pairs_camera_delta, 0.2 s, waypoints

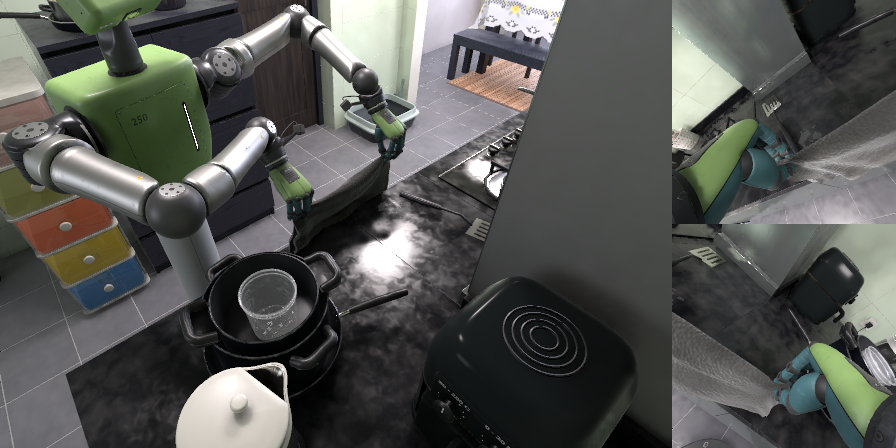R -86 -30 1004, 3 73 69, 71 47 -52, 0, tips 15 35 125, 22 49 125, 5 49 126, -12 47 122, -28 49 109. L 153 -202 1172, 3 73 69, -71 -46 52, 1, tips 16 -36 125, 24 -52 126, 4 -51 125, -13 -47 122, -28 -49 110. Camera 1659, -3 -72 -69

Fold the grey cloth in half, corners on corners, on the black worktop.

R: position x=+35 y=+65 z=+10 rotation rx=+0.1 ry=-0.1 rz=+0.1 thumb thumb_x=+4 thumb_y=+34 thumb_z=-15 index index_x=-4 index_y=-18 index_z=-9 middle middle_x=+0 middle_y=-10 middle_z=-5 ring ring_x=+0 ring_y=+0 ring_z=+0 little little_x=+0 little_y=+1 little_z=+0 | L: position x=+40 y=+69 z=+8 rotation rx=-0.2 ry=-0.1 rz=-0.2 grip=-1 thumb thumb_x=+3 thumb_y=-33 thumb_z=-16 index index_x=-4 index_y=+18 index_z=-9 middle middle_x=+0 middle_y=+8 middle_z=-4 ring ring_x=+0 ring_y=+0 ring_z=+0 little little_x=+0 little_y=+0 little_z=+0
